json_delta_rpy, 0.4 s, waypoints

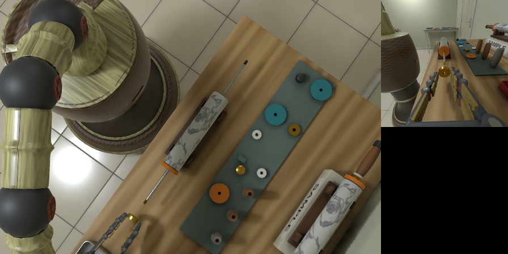R 405 -319 66, 3 94 -34, 100 -3 0, 33. Base. Camera 467 -99 1352, -6 7 -100, 83 56 -1

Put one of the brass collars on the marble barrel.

{"arm": {"position": {"x": 1.3, "y": 30.6, "z": -0.5}, "grip": 0.19}}
